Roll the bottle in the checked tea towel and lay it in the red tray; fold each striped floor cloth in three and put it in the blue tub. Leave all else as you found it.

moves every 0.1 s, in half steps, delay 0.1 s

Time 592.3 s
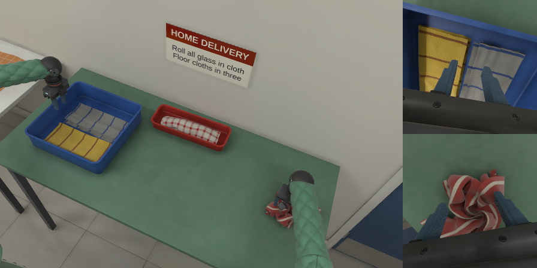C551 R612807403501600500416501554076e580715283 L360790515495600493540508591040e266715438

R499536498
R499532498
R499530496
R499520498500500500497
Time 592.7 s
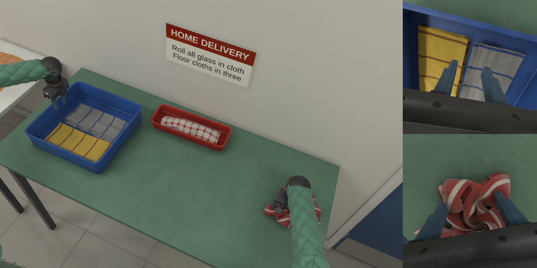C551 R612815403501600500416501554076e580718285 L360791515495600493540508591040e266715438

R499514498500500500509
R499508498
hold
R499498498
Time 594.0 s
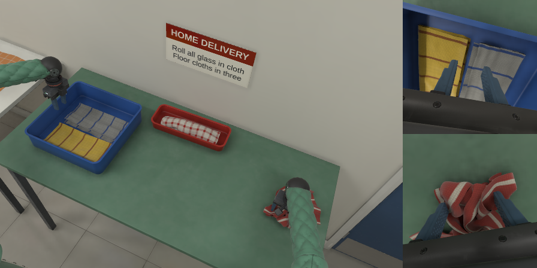C551 R612818403500600500416500554075e580720286 L360790515495600493540508591040e266715438

hold
R499498496500500500497
hold
hold
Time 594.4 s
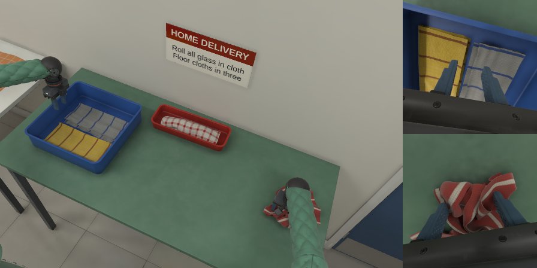C551 R612818403500600500416500554073e580720286 L360790515495600493540508591040e266715438

R499496498500500500497
hold
R497496499502500499497
hold
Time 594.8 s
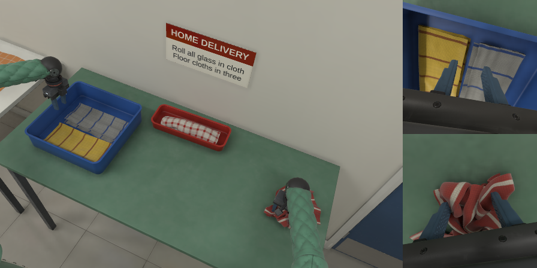C551 R612818402500600500416500554067e580720286 L360790515495600493540508591040e266715438

R499498498500500500497
hold
R499498498500500500497
hold
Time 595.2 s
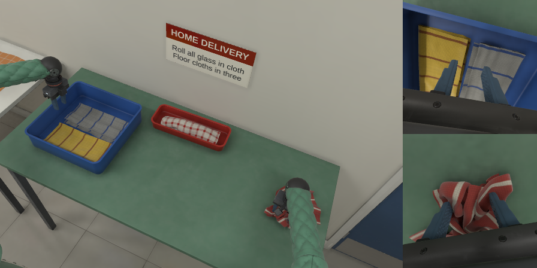C551 R612818403500600500416500554061e580720286 L360790515495600493540508591040e266715438

R499496498500500500497
hold
R499498498500500500497
R499498496
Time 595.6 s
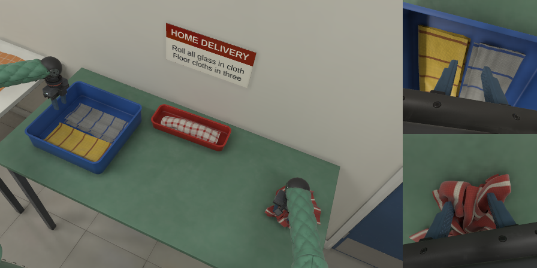C551 R612818403500600500416500554056e580720286 L360790515495600493540508591040e266715438

R497494497500500500497
R494490496
R490486495499500498497
R484486493
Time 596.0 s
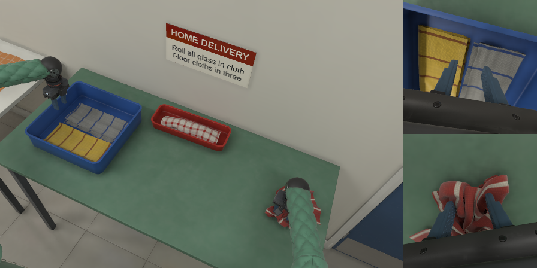C551 R611817402500600500416500554050e580720285 L360790515495600493540508591040e266715438

R475488491500502500497
R465492488e500496506
R456494487500502500497e498496501
R450494487500502500500e499498503
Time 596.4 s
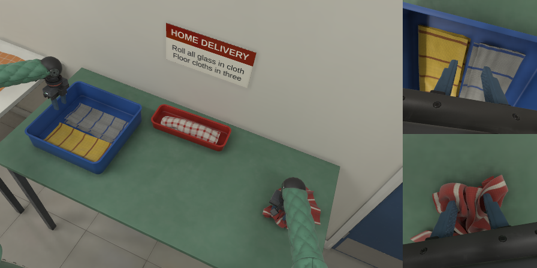C551 R606816401501600500416501555044e581718283 L360790515495600493540508591040e266715438

R441496487500502500497
R437496486500502500500
R435496487501504502497
R431496488
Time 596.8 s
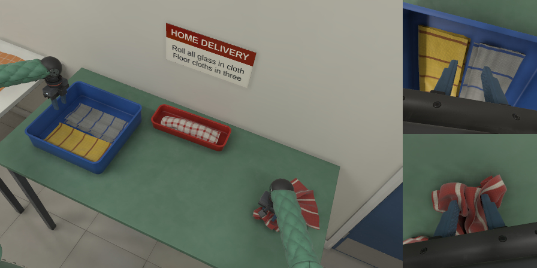C551 R595815399501600500417501556038e581717279 L360790515495600493540508591040e266715438

R432496492500502500497e499496513 Le517502510
R434498496500502500500e498496522
R436496502500504500497e498500527
R437498503e498504527
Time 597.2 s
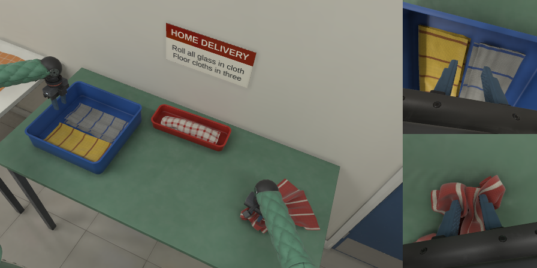C551 R580815397501600500418501558032e581716277 L360790515495600493540508591040e266715438

R435498504500502500497e497504531
R434498507501504502500e496500534
R430498508501504502497
R429498511
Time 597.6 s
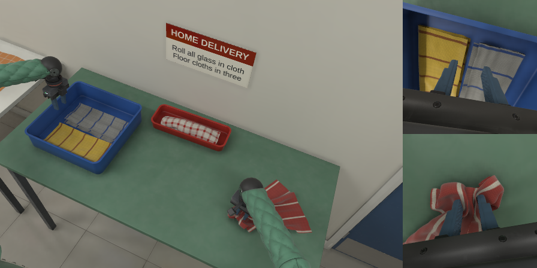C551 R566815399501600500420500560026e581716280 L360790515495600493540508591040e266714438

R430496513500502500497
R429498515500504500500
R429498517500504500497e492500555
R430498519e489500560
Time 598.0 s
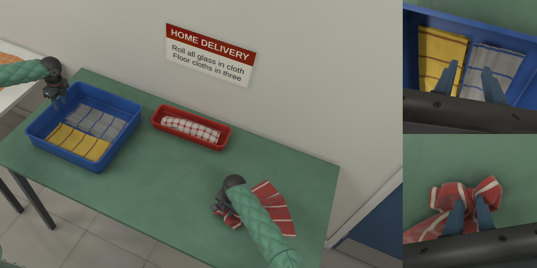C551 R551815402501600500422501562020e580716286 L360791515495600493540508591040e266715438

R434498524501504502497e489504558
R435500526e486506563
R438496529500502500497
R439498530500502500500
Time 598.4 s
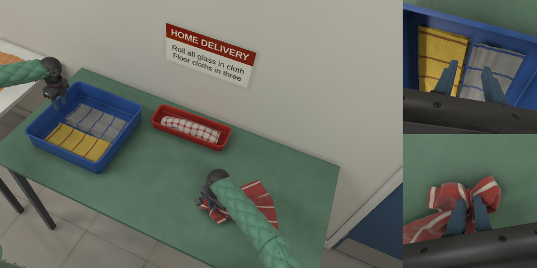C551 R537815408501600500423500564014e578716296 L360791515495600493540509591040e266715438

R441502530500502500497
R440498534500502500500e481506566
R440496534501502502497e476504570
R441496536501502502500e476506570 Le517506510
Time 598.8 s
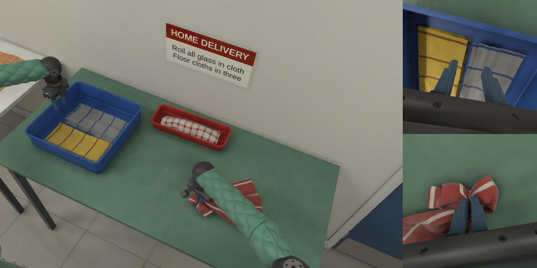C551 R523815415501600500424501565007e575716308 L360791515495600493540508591040e266714438

R443498535500504500500e472510571
R442496538e469506574
R442502533e472514565
R441494536503502501507e467510569
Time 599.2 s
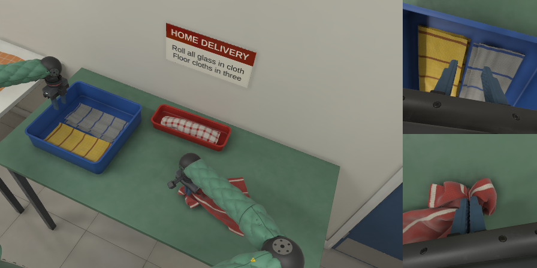C551 R511816423501600499426501567003e570716321 L360791515495600493540509591040e266715438

R442500533e467512564
R445498535500502500500e467512563
R445498535e462514567
R446496536e461510565
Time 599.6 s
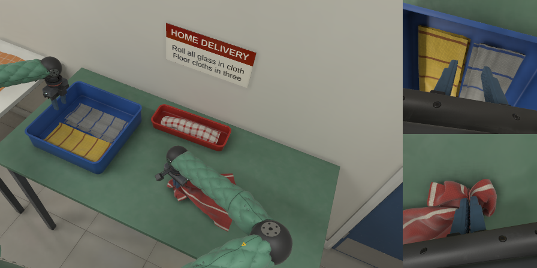C551 R498816432501600500426501568004e565717333 L360791515495600493540508591040e266715438

R446496536e463514560
R447496534e459516559
R449500533e460514557
R449498533e458512557
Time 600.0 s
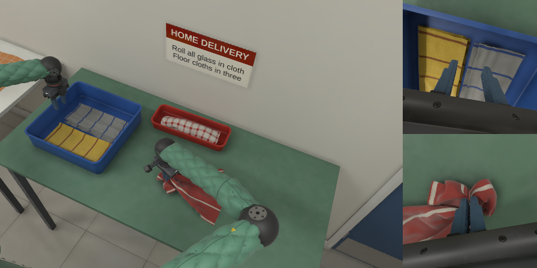C551 R486815440501600499427501568004e557718344 L360791515495600493540508591040e266714438

R447498536e456514556
R449498535e456514556
R456498530
R463496525
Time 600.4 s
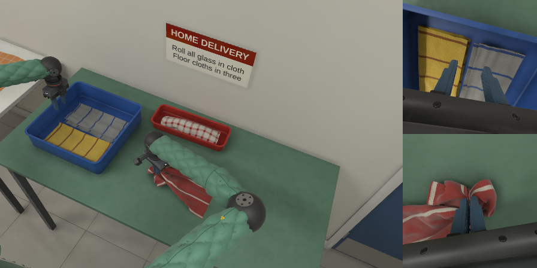C551 R475816448501600499427501568004e550718354 L360791515495600493540508591040e266715438

R475498514
R486496508
R494496502
hold
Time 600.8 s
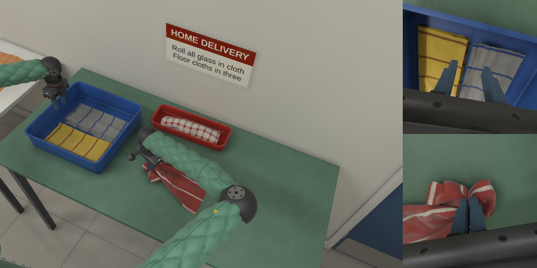C551 R470816453501600500427501568004e545719359 L360791515495600493540508591040e266715438

hold
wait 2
R503498497
hold
hold
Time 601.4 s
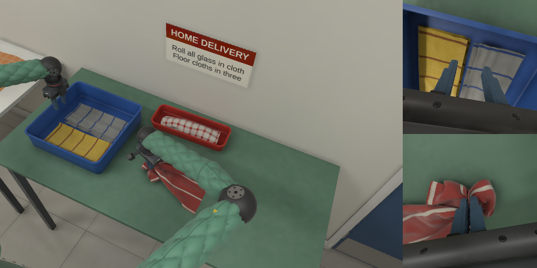C551 R469816453501600500426501568004e545719359 L360791515495600493540508591040e266715438

hold
R501498497500500500514 L503494497
R501498497500500500516 L507492497502502499500
L515488494506504498500
R501498497502500499536 L525482492507506495500
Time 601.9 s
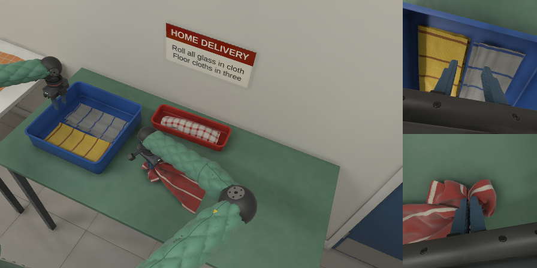C551 R470816453501600500427501568004e545719359 L360790515495600493541508591040e266715438

L535478491507506495500
R501496497501500502510 L545478489507506495500
R501492497 L555478487507508495500
R500484496500500500500 L561476485505512496500e545492527
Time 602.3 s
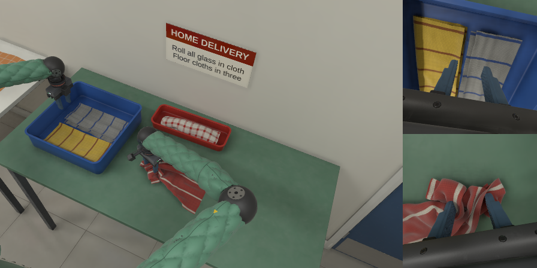C551 R470816453501600500426500568050e546720359 L367787514499600498545502589040e267714438

R502458493 L573474482502514499500e556490532
R503434492500498500500 L584470480500516500500e569490538
R507426491 L594474476500516500500e576494539
R508430488500498500500 L598474476502516499500e579492538
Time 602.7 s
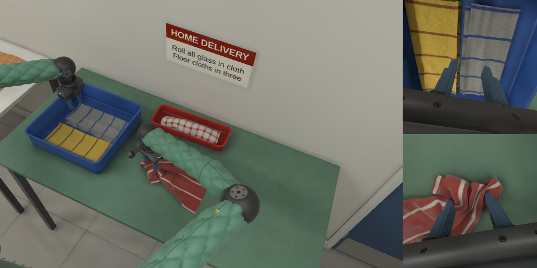C551 R470808452500600500426500567050e547715358 L382782511500600500553500584040e275712443

R509454484500498500500 L596484475500516500500e581500537
R512476482500496500497 L597492475500518500500e585502535
R522490474500494500500e510502487 L599496474500520500500e587504535
R532500462500494500500e521504477 L602500470500522500500e594506532
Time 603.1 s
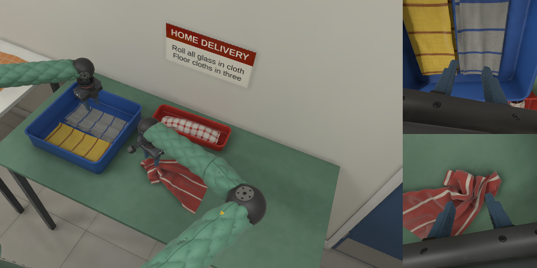C551 R472798450500600500425500566050e549710354 L403779506500600500564500577040e289709450

R544496455500494500500e529500465 L606498469500522500500e598506530
R550500446500494500500e533508457 L605502467500522500500e599510528
R555496442500494500500e536506449 L606502469500522500500e605510525
R559498438500494500496e538508444 L606504469502522499500e602512520
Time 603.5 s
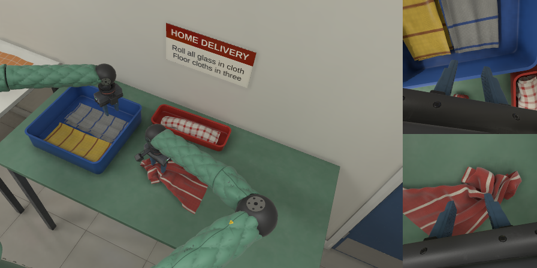C551 R481798441501600500422500562047e557709344 L426780500500600500576500566040e307709455

R561498437500494500500e539508440 L607506466501520497500e608514518
R559500438498494501500e536508439 L605508467499520498500e607518514
R558500441498494501500e532508440 L605508467500522500500e614518511
R556500446500494500500e529508443 L602508469502522499500e609516504
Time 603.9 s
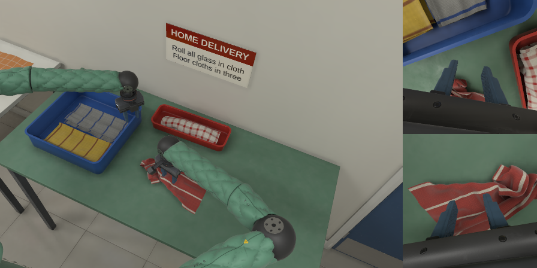C551 R493798428500600500419500559043e566708329 L449782493500600500585500553040e327710458

R549498450500494500500 L601508467502522499500e610516502
R541500458499494498497 L596510466500520500500e606518497
R532502466499496498500 L593510468500520500500
R526504473500498500500 L592514470502518499500
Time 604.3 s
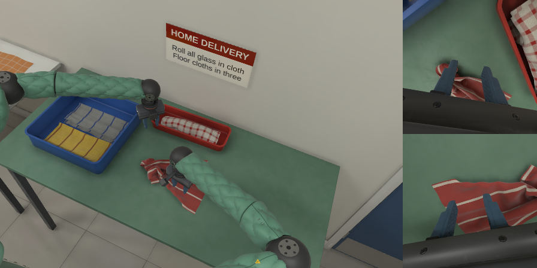C551 R504799417500600500416500555043e572708316 L471785486500600500592500539040e347711459

R520506479500498500500 L593520468501516497500e606526486
R520510479 L596526464499514498500
R518514480500498500500 L596528464500514500500
R519516482500498500500 L596534464502516499500
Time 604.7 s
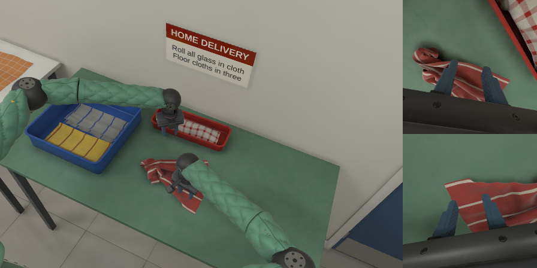C551 R510801412500600500416500554040e574710309 L492789479500600500596500527040e367715456

R515518483 L589538465502516499500e609536466
R513520484499498498500 L584540467502514499500e608538462
R510522487 L575540473501514497500e599542461
R508526488500498500500 L565544474499514498500e592548460
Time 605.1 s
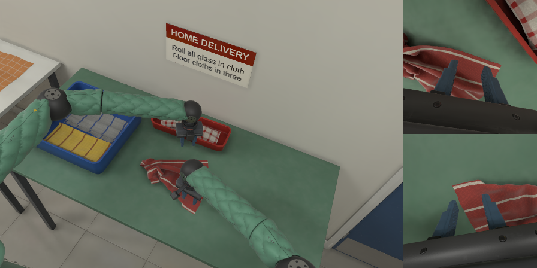C551 R514806409500600500415500552040e576711305 L512797472499600500599500516040e388720450

R506522493 L551538482500514500500
R502522495500498500500 L535540486502514499500
R499522496 L522540491
R496520500 L515538494
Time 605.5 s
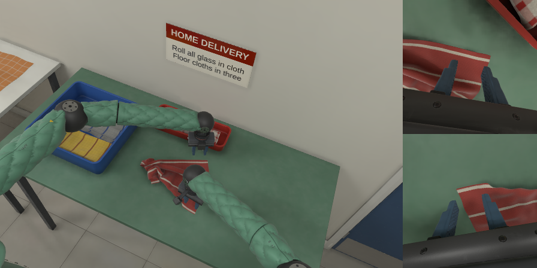C551 R516812407500600500414500551040e576715304 L524808468499600500600501505040e400727444

R496522500 L511540496
R497522499e497514514 L507534497
R499522498e494512517 L501528497
R497518499 L499522498
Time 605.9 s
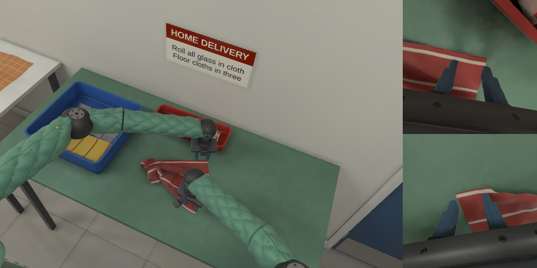C551 R516817407500600500414500551040e576717305 L527816467500600500600500504040e405733441

R497516499 L497520499e523524482
R498510501 L497512499
R497510499 L497510499
R497508499 L497506499
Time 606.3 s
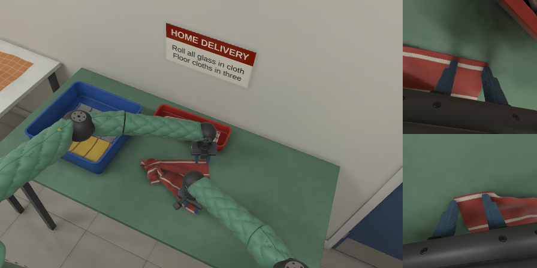C551 R516821407500600500414500551040e576719306 L527821467500600500600500504040e406735440

R497506499
hold
L497502499
hold
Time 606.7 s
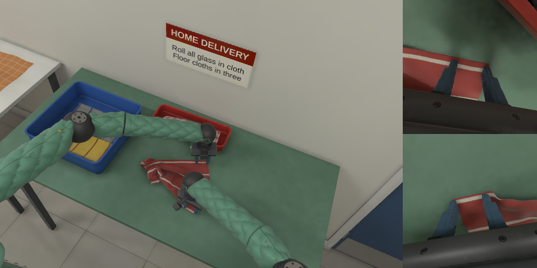C551 R516822407500600500414500551040e576719306 L527822467500600501600500504040e406736440

hold
R497504499500500500495 L495502498500500500495
R496504500
R494504500499500498493 L493502498500500500493
R494504500499500498493 L493502498500500500493
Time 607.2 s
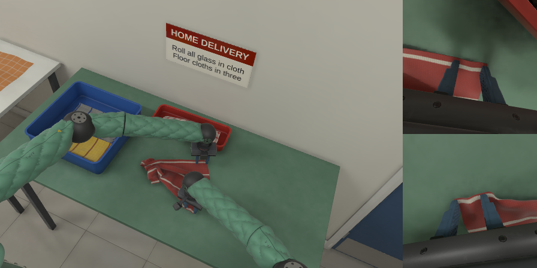C551 R516822407500600500414500551033e576719306 L527822467500600501600500504033e406736440

L493502498
R496504500500500500493 L493502498500500500493
R494504500 L493502498
R494504500500500500494 L493502498500500500494
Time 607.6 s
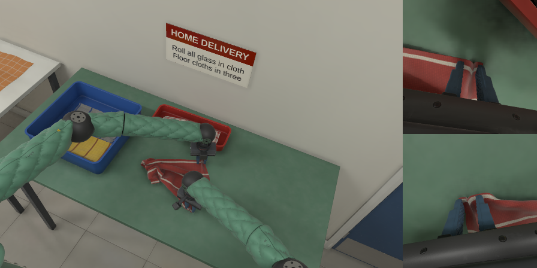C551 R515822407500600500414500551021e575719307 L527822467500600501600500504021e405736441

R494504500 L493502498
R494504500500500500495 L493502498500500500495
L493502498
R494504500500500500497 L493502498500500500497
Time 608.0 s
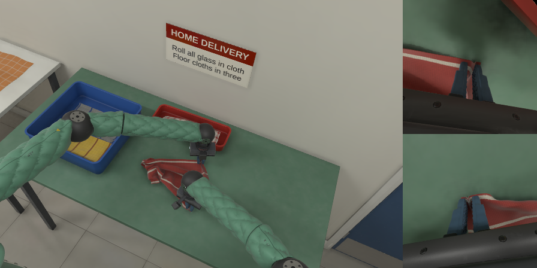C551 R515822408500600500414500551010e575719307 L526822467500600501600500504010e404736441

L491502499
R493504498
hold
R495504498499500498497 L496502500500500500497
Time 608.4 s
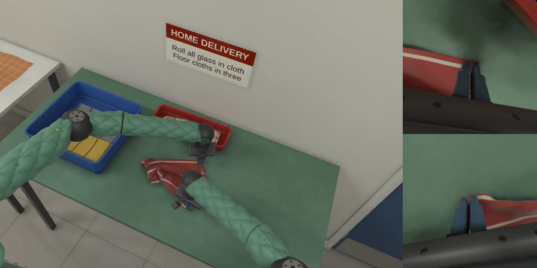C551 R514822408500600501414500551005e575719308 L525822467500600501600500504005e404736441

hold
hold
hold
R495502498500496500500 L496498500500502500500
R495496498500492500504 L496494500500506500504
